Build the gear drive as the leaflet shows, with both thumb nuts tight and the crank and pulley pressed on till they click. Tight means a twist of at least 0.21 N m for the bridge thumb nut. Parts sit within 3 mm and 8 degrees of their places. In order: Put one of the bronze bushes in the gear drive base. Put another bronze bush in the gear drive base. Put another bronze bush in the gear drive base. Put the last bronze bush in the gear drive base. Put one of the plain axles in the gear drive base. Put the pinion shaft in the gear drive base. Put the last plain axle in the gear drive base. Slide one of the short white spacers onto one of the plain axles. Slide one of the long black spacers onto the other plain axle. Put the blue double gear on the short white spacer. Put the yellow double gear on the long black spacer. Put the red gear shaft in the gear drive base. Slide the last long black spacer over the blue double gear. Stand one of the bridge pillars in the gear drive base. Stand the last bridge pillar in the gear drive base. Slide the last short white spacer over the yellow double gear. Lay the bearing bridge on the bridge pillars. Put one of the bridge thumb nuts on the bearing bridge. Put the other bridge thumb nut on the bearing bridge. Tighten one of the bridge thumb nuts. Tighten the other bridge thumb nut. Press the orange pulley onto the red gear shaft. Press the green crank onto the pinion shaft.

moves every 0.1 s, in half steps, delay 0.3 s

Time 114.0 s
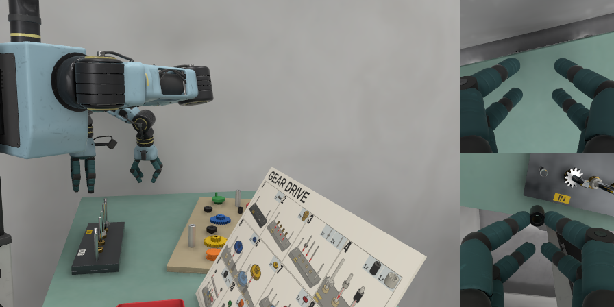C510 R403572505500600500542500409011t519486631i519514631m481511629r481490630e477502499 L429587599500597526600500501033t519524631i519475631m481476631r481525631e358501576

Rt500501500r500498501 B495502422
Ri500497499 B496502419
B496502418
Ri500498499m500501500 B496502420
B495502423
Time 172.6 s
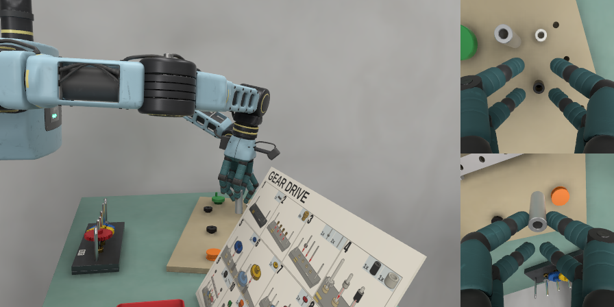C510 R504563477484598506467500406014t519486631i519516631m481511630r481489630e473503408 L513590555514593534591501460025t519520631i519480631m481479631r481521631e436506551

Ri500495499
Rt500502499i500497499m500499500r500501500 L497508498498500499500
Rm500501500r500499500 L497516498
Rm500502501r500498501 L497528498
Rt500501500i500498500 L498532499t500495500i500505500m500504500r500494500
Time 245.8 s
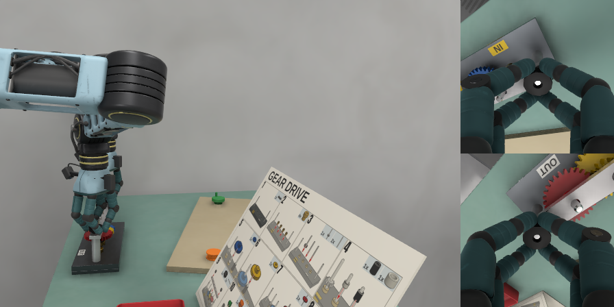C510 R428581455500600499553501585000t519493630i519508629m481509630r481491630e464503392 L416581510500600500538500593003t519509630i519490629m481494628r481507629e367493558

R498496499502644501500 L501496498499648497500e501492498
R498498499500644500500 L501496498501646498500
R498496499501646498500i500490496 L501496498501648498500
R497496498501646498500e498516496 L501496498501648498500e505492496
R497496498501646498500t499506498i500491496m500489495r500509496 L501496498498648499500
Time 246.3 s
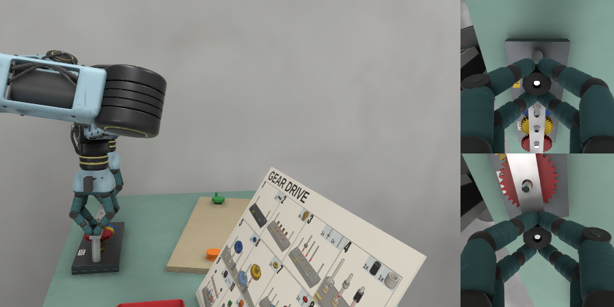C510 R428581455500600500600500493000t519493629i519508629m481508630r481492630e464508390 L416581510500600499600500510002t519508630i519490630m481494628r481507629e367493558

R498498499500644500500 L501496498498646499500t499492496i500513494m500510495r500489495
R498498499500644500500t499505498i500492496m500490496r500508497 L501496498500646500500e504494498
R498498499500646500500t499504498i500493497m500492496r500507497 L501496498501646498500
R497496498500646500500t499503499i500495498m500493497r500505498 L502496497499648497500
R497496498500646500500t499502499i500496498m500495497r500504498 L502496497498648499500e505494496
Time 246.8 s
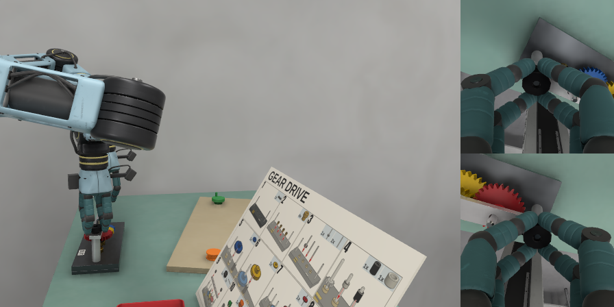C510 R428581455500600500540500408000t519493630i519508630m481508630r481492630e463513389 L416581510499600500555500417001t519508629i519490630m481494629r481506629e367491557

R497498498500646500500i500497499m500495498r500503499 L504496498498648499500
R498498499500646500500t500502499m500496498r500502499e496516499 L504494498500648500500
R498498499500644500500m500495498r500503499 L502494497501646498500
R498498499500644500500t500503499i500496498m500494498r500504498 L502496497499646497500e502492497
R498498499500644500500r500505498 L502496497498646499500
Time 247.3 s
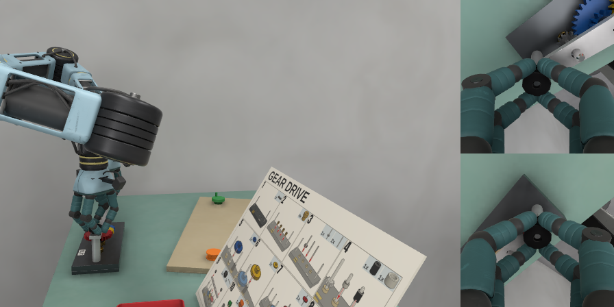C510 R428581455500600500437500422001t519492630i519509630m481509630r481491630e462518387 L416581510500600500451500413000t519508629i519491629m481494629r481506629e368490557

R498498499500646500500 L503494495500648500500
R498498499500646500500r500504498 L503494495500648500500
R498496499500638500500 L502494494500640500500
R498498499500596500500t499502499i500497499m500496498r500503499 L501494496500598500500
R498498499500550500500i500498499r500503499 L501494496500552500500
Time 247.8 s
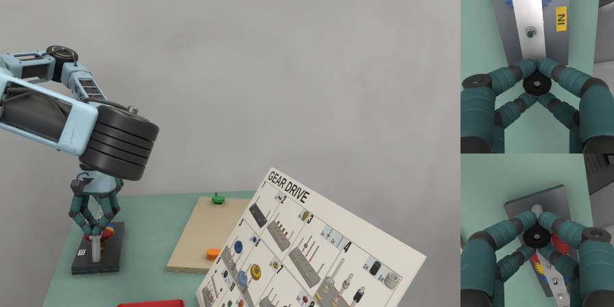C510 R428581455500600500402500519000t519492630i519509630m481509630r481491630e461522386 L416581510500600500400500502000t519508629i519492629m481494628r481506629e368489557

hold
hold
Rt499504499i500496499m500495498r500505498
Ri500496499m500494498 Lt499492497i500511495m500510496r500490495
Rt499501499i500499499m500498499r500502499 Lt499496498i500507497m500505498r500495497
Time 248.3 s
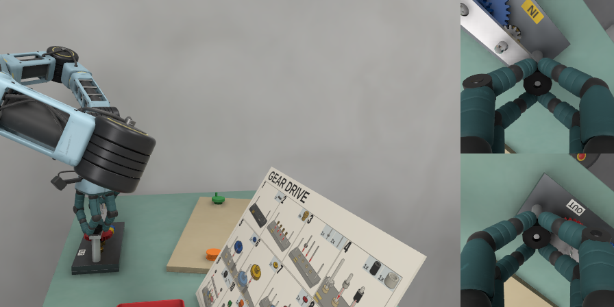C510 R428581455500600500426500567001t519492630i519509630m481509630r481490630e459526385 L416581510500600500415500553000t519508629i519492629m481494628r481507629e368490557

R498496499t500495500i500505500m500505500r500496500 Lt499504500i500497500m500495501r500504500
Rt500491501i500509501m500509501r500492501 Lt499509501i500491502m500489502r500510502
Rt500491501i500509501m500509501r500492501 Lt499508501i500490502m500487502r500511502
Rt499493500 Lt500507501i500491502m500489502r500510502
Rt500498499r500498500 Lt500503500i500496500m500495501r500507501
Ri500501500m500501500 Lt500500501i500499500m500499500r500502500
Rt500501500 Lt500499500r500499500
Li500501500m500501500
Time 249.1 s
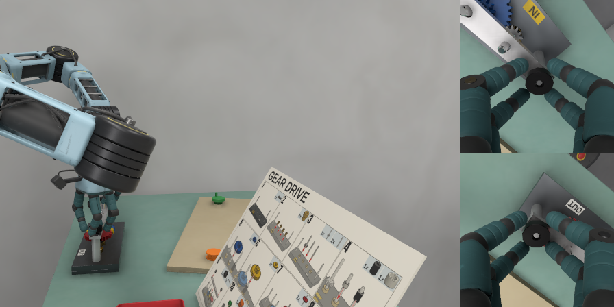C510 R428580455500600500425500567019t519482631i519517631m481517631r481482631e459526386 L416581510500600500416500554019t518518631i519482631m481483631r481517631e368489557

R499500497501492498500 L498500499500492500500e505494496
R499500497501452498500 L498500499500452500500
R498500499500406500500 L498500499500406500500
R498498499500372500500e510472507 L498498499500372500500
R498498499500358500500 L498498499500360500500
R498498499500356500500 L498498499501356498500e500502500
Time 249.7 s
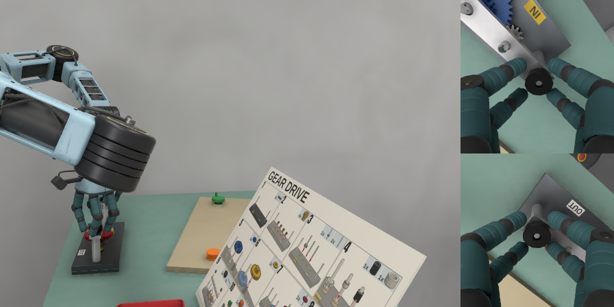C510 R428581455500600500421500561020t519482631i519518631m481518631r481482631e459526385 L416581510500600500412500547020t519518631i519482631m481482631r481518631e369489557

R497500498500356500500 L498500499501356498500
R498500499500356500500 L498500499500356500500
R498498499500354500500 L498498499500354500500e499502502
R498498499500354500500 L498498499500354500500
R498498499500354500500 L498498499500354500500
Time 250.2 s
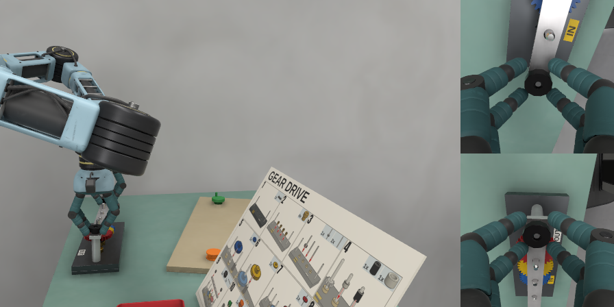C510 R428581455500600500406500465020t519482631i519518631m481518631r481482631e461520387 L416581510500600500413500450020t519518631i519482631m481482631r481518631e368490557

R498498499500356500500e506472506 L497500498500356500500e498504499
R498500499500356500500 L498500499500356500500
R498498499500356500500 L498498499500356500500
R498498499502356501500 L498498499500356500500e500502500
R498498499502356501500 L498498499502356501500
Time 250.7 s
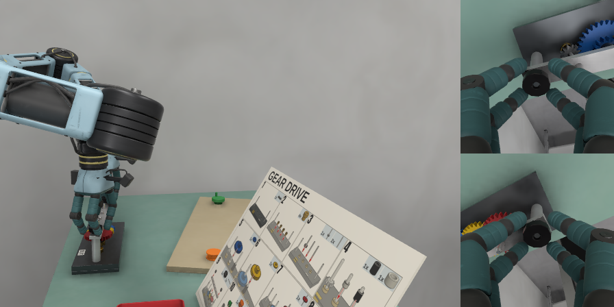C510 R428581455500600500477500403020t519482631i519518631m481518631r481482631e463516388 L416581510500600500493500400020t519518631i519482631m481482631r481518631e368491557

R498500499500354500500 L498500499502354501500
R499500497500354500500 L499500497502354501500
R499500497500354500500e503474507 L499500497500354500500e499504502
R498498499500356500500 L498498499500356500500
R498498499500356500500 L498498499500356500500
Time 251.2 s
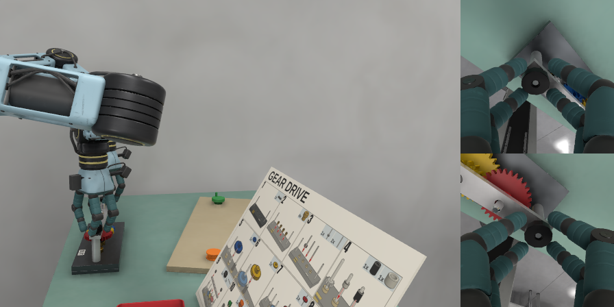C510 R428581455500600500582500443020t519482631i519518631m481518631r481482631e463511389 L416581510500600500590500456020t519518631i519482631m481482631r481518631e367491558

R498498499500356500500 L498498499500356500500
R498498499500356500500 L498500499500356500500e500502500
R498500499500354500500 L498500499502356501500
R498500499499354502500t500505500i500495500m500495500r500505500 L498500499502354501500t500495500i500505500m500505500r500495500
R500500500500354500500 L498498499500354500500
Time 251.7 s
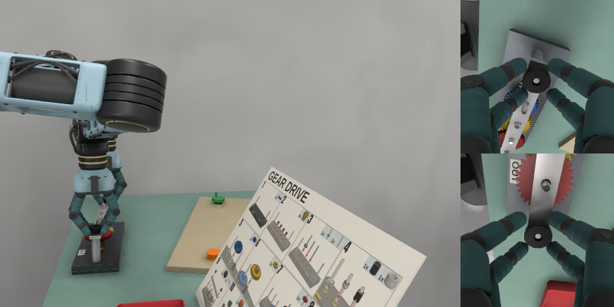C510 R428581455500600500593500536020t519482631i519518631m481518631r481482631e464506391 L416581510500600499587500550020t519518631i519482631m481482631r481518631e367493558

R498500499500364500500t500505500i500495500m500495500r500505500e500478507 L498500499500362500500t500495500i500505500m500505500r500495500e499506502
R498498499500404500500t500504500i500495500m500495500r500505500 L497500498500404500500t500501500i500505500m500505500r500495500
Rt500502500i500496499m500496499r500504499 L499498497500450500500t500496498i500505498m500505498r500495498
R498498499500484500500t500505498i500491497m500491496r500510496 L499498497t500491496i500511495m500511495r500489495
R498500499500504500500t500507496i500488494m500487493r500514493 L499498497500506500500t500489496i500512494m500512494r500487494
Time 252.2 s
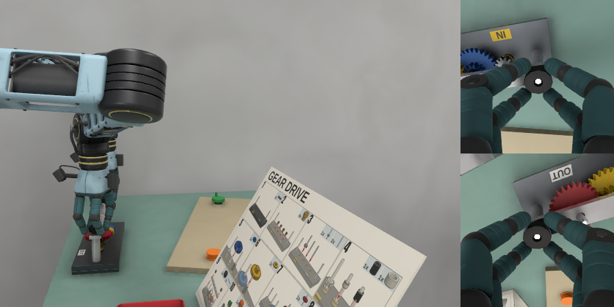C510 R428581455500600500501500600011t519487631i519514631m481514631r481486631e464502392 L416581510500600500486500599012t519514631i519486631m481486631r481514631e366494558

R498498499500548500500t500505498i500492497m500490496r500509496 L498498499500548500500t500492498i500509496m500508497r500491496
R498498499500596500500t500505498m500490496r500509496 L499496497500596500500t500493497i500510495m500507497r500491496
R498498499500630500500i500493497 L499496497498630499500t500492497i500512495m500509496r500489495e501494498
R498498499500642500500t500506498i500492497m500489496r500511496 L499498497498642499500r500488495
R497498498500644500500t500507497i500490495m500487494r500513494 L499498497500646500500t499492497i500513495m500509496
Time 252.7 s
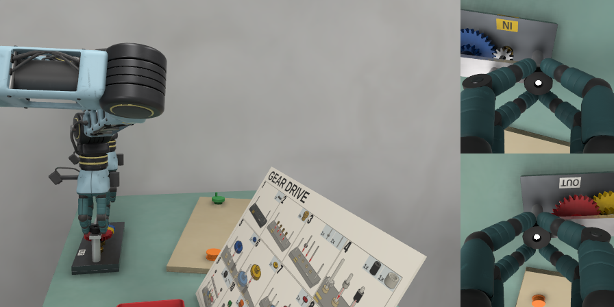C510 R428581455500600500487500599000t519491630i519507629m481509630r481491630e464501393 L416581510500600500472500596003t519510630i519491630m481494628r481509629e367494558

R497498498500646500500t499508497i500489495m500486494r500514494 L501498498501646498500i500513494e504492498
R497498498500646500500 L501498498501646498500
R497498498501646498500 L501496498501646498500
R497498498501644498500t500505498e499514494 L501496498501646498500e504492498
R497498498500644500500t500504498i500491495m500487494r500511495 L501496498500646500500
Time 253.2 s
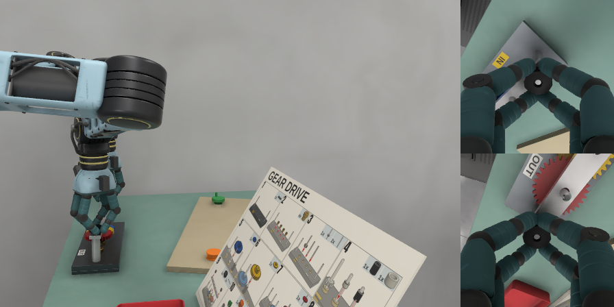C510 R428581455500600500577500563000t519493629i519507629m481509630r481491630e464506391 L416581510499600500567501575002t520509629i519491630m481494629r481507629e367493558

R497498498500646500500i500492496m500489495r500509496 L501498498500646500500
R497498498500646500500t499503498i500493496m500490495r500508496 L501498498500646500500e504494498
R497498498501646498500t499502499i500493497m500490496 L501496498499646497500
R497498498501644498500t499503499 L502496497499646497500
R497498498500644500500t499505498i500490495m500486494r500511495 L502496497498646499500e505494496
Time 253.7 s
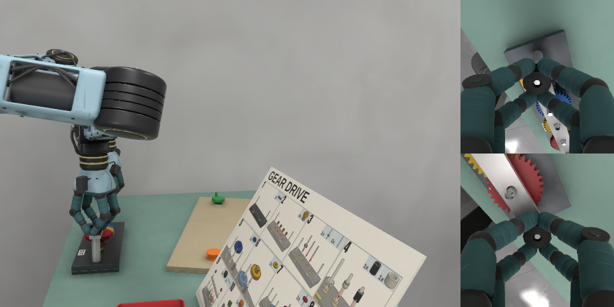C510 R428581455500600500592500461000t519494629i519507629m481509630r481492630e464509390 L416581510499600500597501476001t519508629i519490630m481494629r481507629e367492558

R498498499500644500500t499506497i500489495m500486493r500512494 L502496497500648500500
R497498498500646500500e497516498 L502496497500648500500
R498496499500646500500t499505498m500487494r500511495 L502496497499646497500
R498496499500646500500 L502496497498646499500e501492498
R497496501500646500500 L502496497498646499500
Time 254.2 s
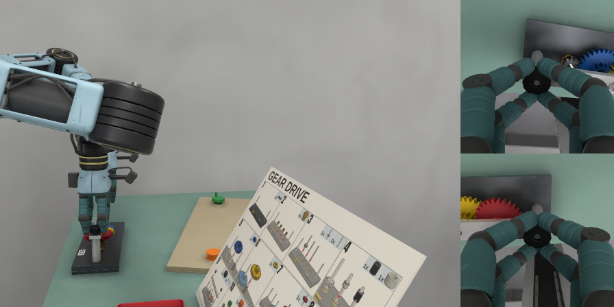C510 R428581455500600500508500400000t519494629i519507629m481509630r481492630e463515388 L416581510499600500524500403001t519507629i519490630m481494629r481507629e368491557

R498498499501646498500 L503496495500646500500
R498496499501644498500t499505498i500491496m500488495r500510496 L503496495500646500500t499493497i500515493m500511495r500488494
R498496499500644500500t499504498i500492496m500489495r500509496 L502496494498646499500e505494496
R498496499500644500500i500493497m500490496 L502496494498646499500
R498498499500646500500t499503499i500494498m500491497r500508497 L502496494500646500500
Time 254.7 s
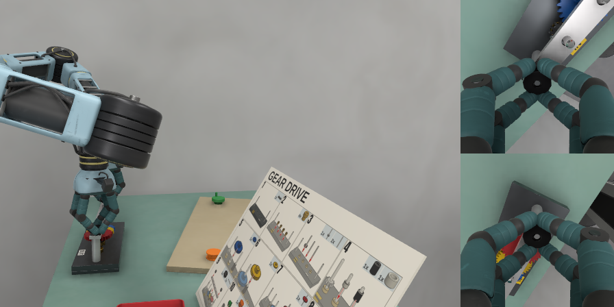C510 R428581455500600500415500447000t519493629i519507629m481509630r481492630e462519387 L416581510500600500425500434001t519507629i519491630m481494629r481507629e368490557

R498496499500638500500m500492497e492520497 L501496496500638500500
R498496499500598500500i500495498r500507497 L499496494500598500500
Rt499502499i500497498m500494497r500506497 L499496494500552500500
Rt499501500i500498499m500495498r500504498 Lt499493497i500513494m500509495r500489494
Rt499500500i500499500m500497499r500503499
